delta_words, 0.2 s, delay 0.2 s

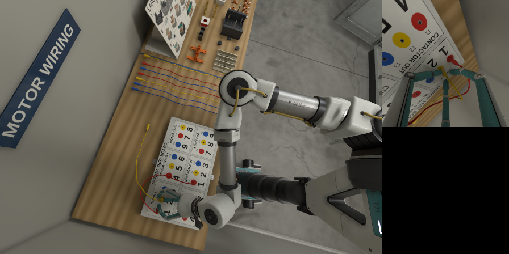R -30 774 -126, -60 80 -2, -80 -60 -4, 24, tips 0 -16 200, 16 11 201, -16 11 201. Base. Camera 847, 11 96 24, 99 -12 0

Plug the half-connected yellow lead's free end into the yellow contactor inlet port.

R right 17 up 24 close 4t500500500i498498499m502497499 B500500500
